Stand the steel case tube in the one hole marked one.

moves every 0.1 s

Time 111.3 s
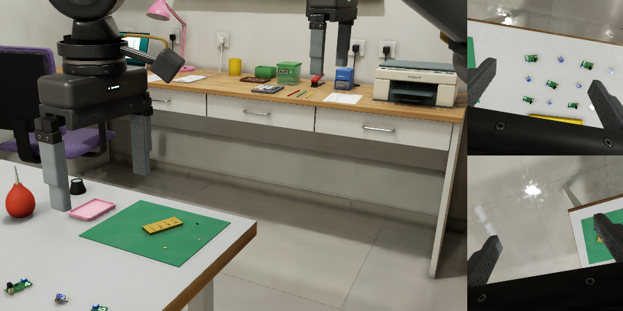C519 R542531460500600500446500416110e605443478 L463552374500600500447500415110e493472321

L500500500500500500460
L502502504500501500460
L504504511500503500460
L507509523500507500460
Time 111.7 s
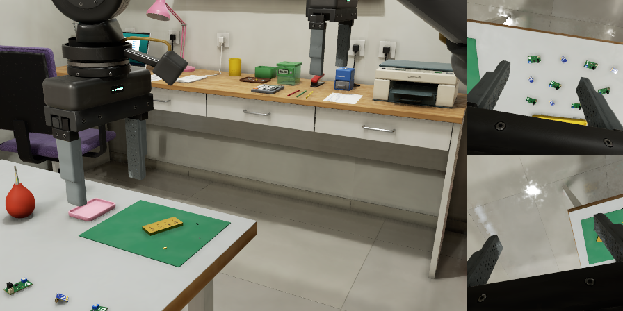C519 R542531460500600500447500416110e605444478 L464553377500600500444500417073e493472322

L510515535500510500460
L513519545500512500460
L514521549500513500461e496507542
L514521549501514500500e498507543
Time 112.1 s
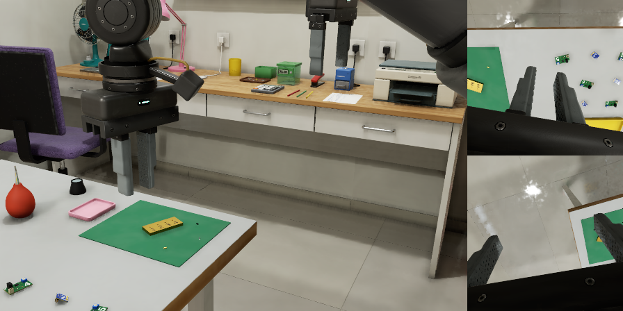C519 R542531460500600500446500416110e605444478 L469561394500600500431500427015e490475336

L514522546501514501500
L514522545501514501500
L514522544501515500500
L513522544501515500500
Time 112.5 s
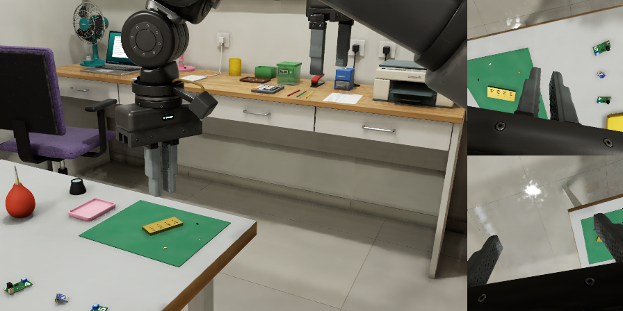C519 R542531460500600500446500416110e605443478 L475569412500600501418500442012e490479352

L513523542500514500500
L512523540500514501500e508513540
L512524538501514500500e509514538
L511523535501514500500
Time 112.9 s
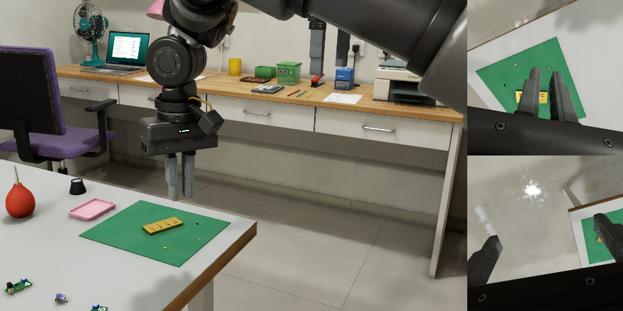C519 R542531460500600500446500416110e605444478 L479577426500600501410500457012e493485368

L511524533501514500500
L509524530501514501500
L509524527501514501500
L508525523500514500500
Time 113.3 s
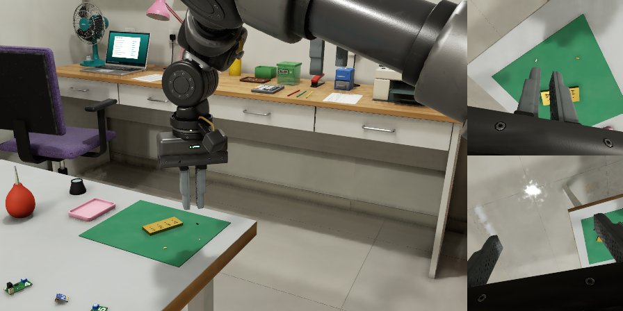C519 R542531460500600500446500416110e605444478 L483588439500600501402500478012e497492381

L507524519500514500500e505521519
L504522513501513500500e502520514
L503518508501512500500e500515507
L501514503501509501500
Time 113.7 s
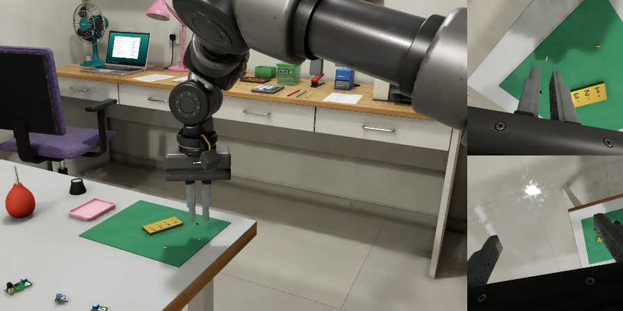C519 R542531460500600500446500416110e605444478 L485597444500600502400501495012e498500387

L501508501500506501500
L501504500500503500500
hold
L500501500
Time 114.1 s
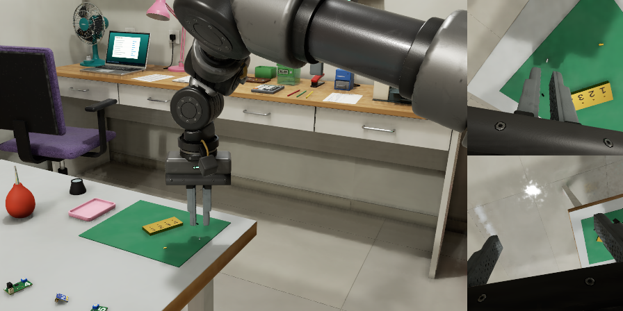C519 R542531460500600500446500416110e605444478 L485598444500600502400500499012e498501388

hold
hold
L500502500
L501505500500501500500
L501508500e497509499
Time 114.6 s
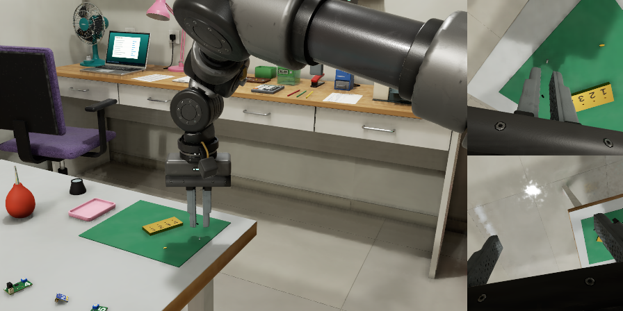C519 R542531460500600500446500416110e605444478 L485600444500600502400500499012e498502388

L500509500500502500500e496512499
L500509499
L500509499
L500506500
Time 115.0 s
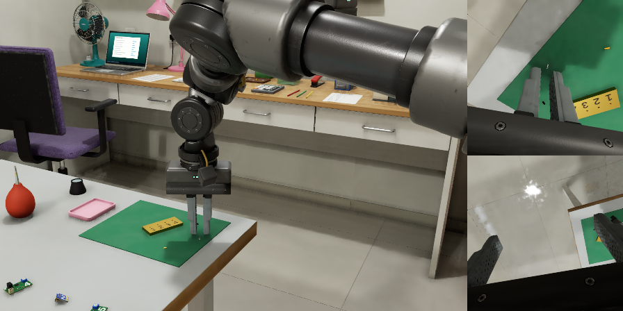C519 R542531460500600500446500416110e605443478 L485603444500600502400500501012e497506388

L500504500
L500503500
L500503500
hold
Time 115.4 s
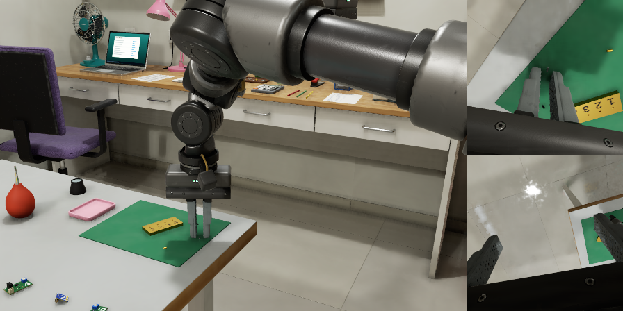C519 R542531460500600500446500416110e605443478 L485605444500600502400500501012e497507388

hold
hold
L500500500500500500497
hold
L501500500500500500497
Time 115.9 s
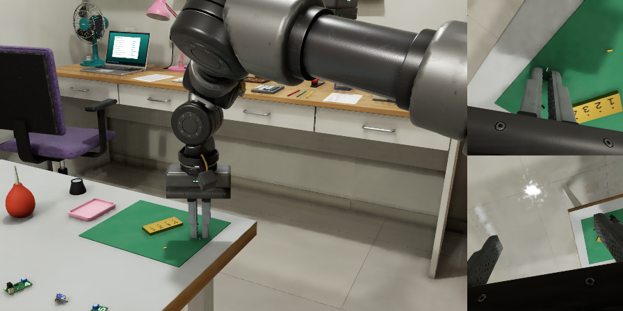C519 R542531460500600500446500416110e605443478 L485605444500600502400500501009e497507388

hold
hold
L500500500
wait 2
L500500500500500500505
hold
L500500500500500500505
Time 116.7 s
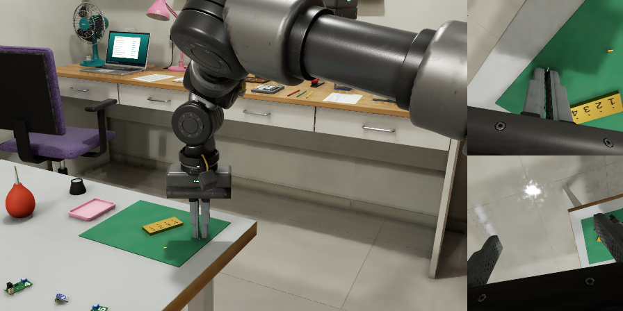C519 R542531460500600500446500416110e605443478 L485605444500600502400500501009e497507388

L500500500500500500497
hold
hold
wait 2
L500498500
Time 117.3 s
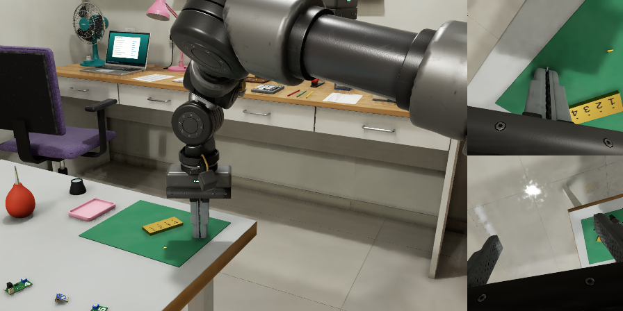C519 R542531460500600500446500416110e605443478 L485605444500600502400500501002e497507388

L500496500
L500496500
L500498499
hold
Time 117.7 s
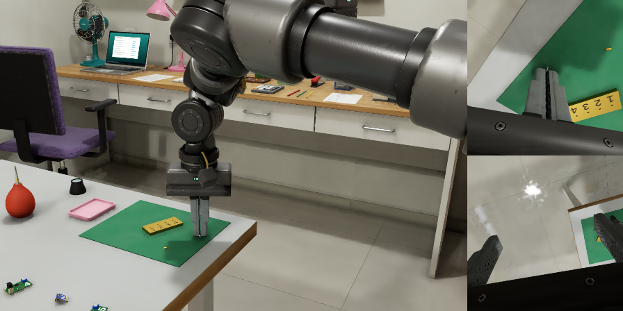C519 R542531460500600500446500416110e605443478 L485603444500600502400500501002e497506388

hold
hold
L500498500503499500500
L500496500506498500500
L499494500510496500500
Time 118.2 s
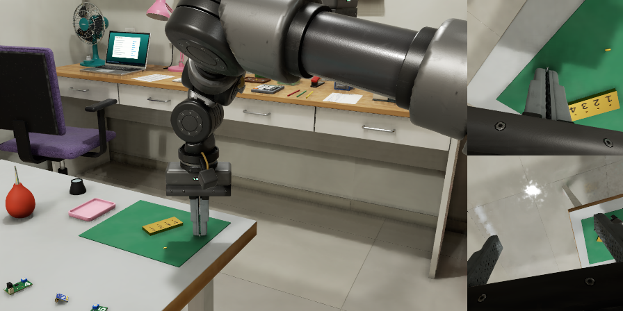C519 R542531460500600500446500416110e605443478 L485603444500600505400500500002e495506385

L499494500514494501500
L498493500517493501500
L498494500518493501500
L498494501519492501500
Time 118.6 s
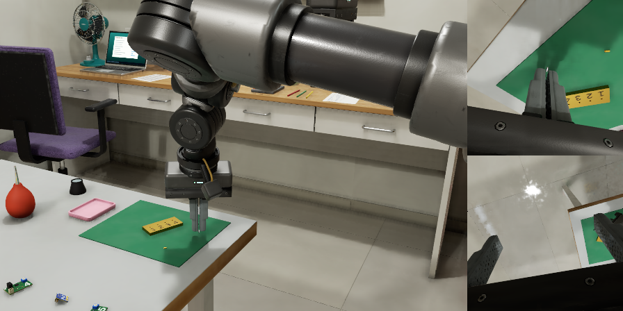C519 R542531460500600500446500416110e605443478 L485600444497597526400500491002e487506371

L498495501519492502500
L497495502519492503500
L497496501518492503500e489511468
L498497502518492504500e491514470
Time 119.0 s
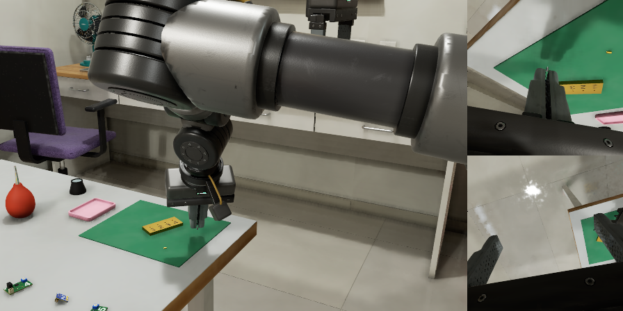C519 R542531460500600500446500416110e605443478 L484599445490587548402500480002e481511356

L498498502518493504500
L498500501519493505500
L497499501518493505500
L498501500518492506500
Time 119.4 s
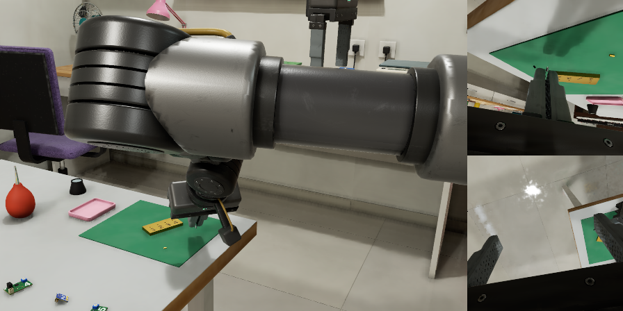C519 R542531460500600500446500416110e605444478 L483598446479572566405500470002e478520346

L498501501518492506500
L499503500518492507500
L499503500517493507500e503542483
L500504498515493507500
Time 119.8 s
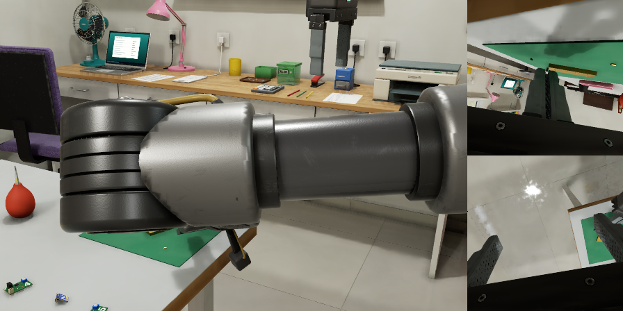C519 R542531460500600500446500416110e605444478 L482599446466552578408500460002e478534338

L500503498514494507500
L500503499510496505500
L500502500507497504500
hold
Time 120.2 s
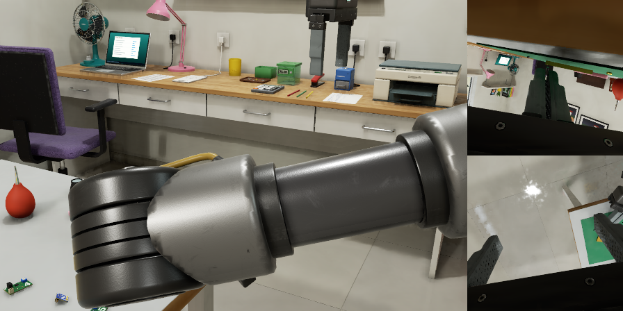C519 R542531460500600500446500416110e604443478 L482599445457539582411500454002e480546335

hold
hold
L500500500
hold
L500501500
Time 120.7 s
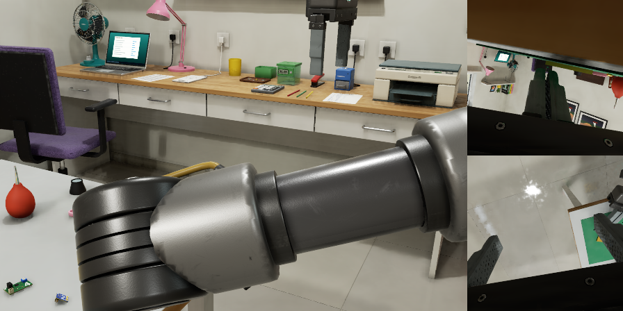C519 R542531460500600500446500416110e604443478 L482600445457537582412500453002e480548335

L500504499
L501505499e500501501
L501505498
L502502498
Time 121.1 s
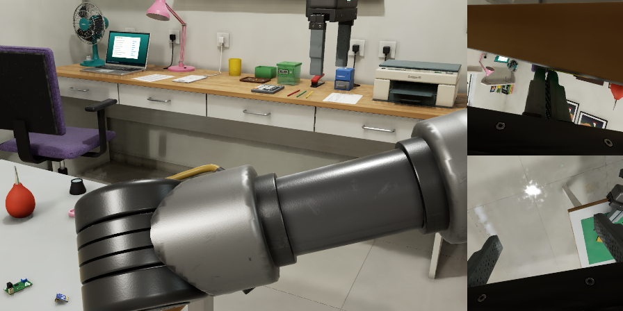C519 R542531460500600500446500416110e605444478 L482602445457537582412500453002e481548335

L502502497
L502502497
hold
L501501499500500500510
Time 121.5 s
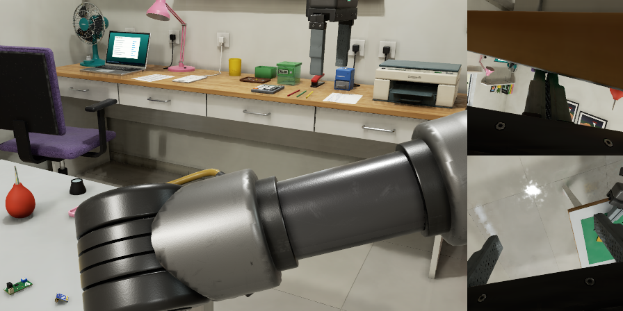C519 R542531460500600500446500416110e605444478 L483602444457537582412500453002e481549335

hold
L500500499
hold
hold
hold
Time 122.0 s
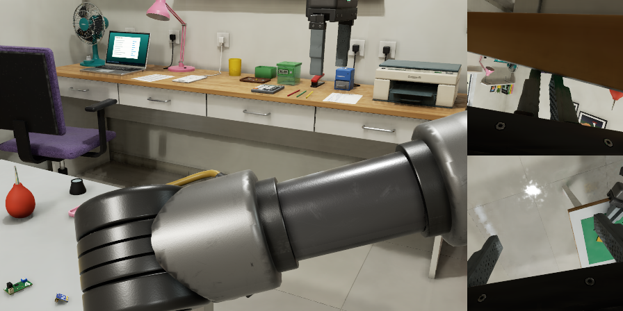C519 R542531460500600500446500416110e605444478 L483602443457537582412500453012e481549334

L500500501498500499500
L500500501495500497500
L500499502491500495500
L500499502488501493500
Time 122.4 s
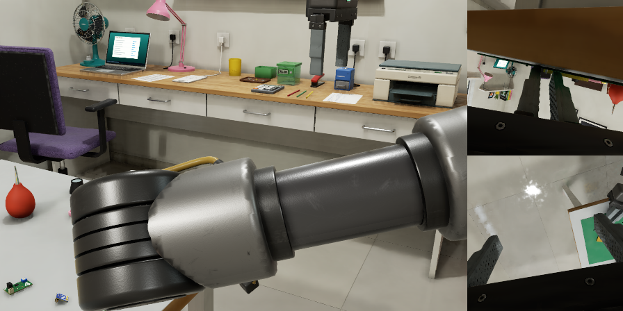C519 R542531460500600500446500416110e605444478 L483602444458544580412500453012e480545335

L500498502485501492500e494461518
L500499500484500492500
L499499500483499492500
L499500500483499491500
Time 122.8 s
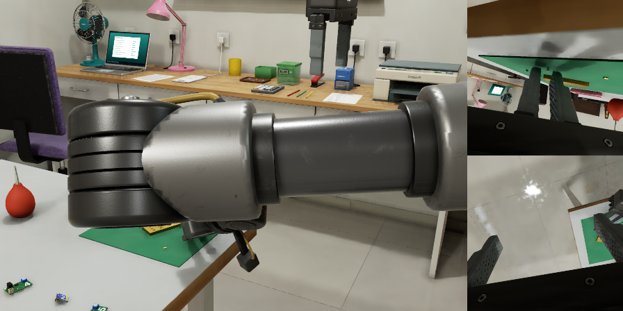C519 R542531460500600500446500416110e605444478 L483602444464562569411500454012e478532343

L499499501483500491500e503467531
L500500500483500491500
L500500500483500492500
L500501500483500492500
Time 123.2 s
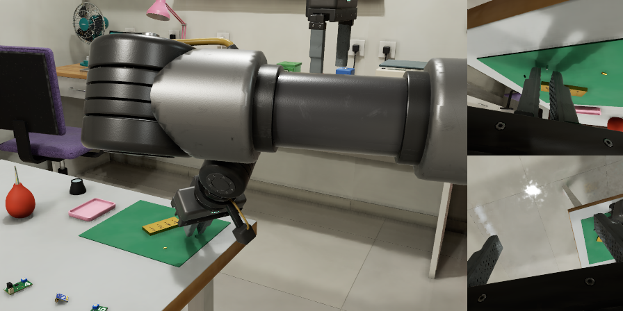C519 R542531460500600500446500416110e604443478 L482602444472580553411500454012e480521354

L500500500485500492500
L500501500487500493500
L500501500491500495500
L500501500494500497500
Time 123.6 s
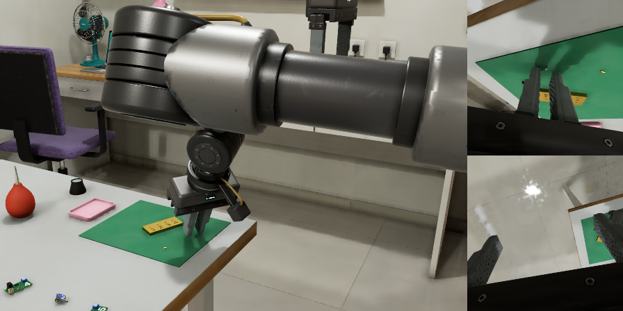C519 R542531460500600500446500416110e605443478 L482602444480590539411500454012e482516362

L500502500
L500502500
hold
hold
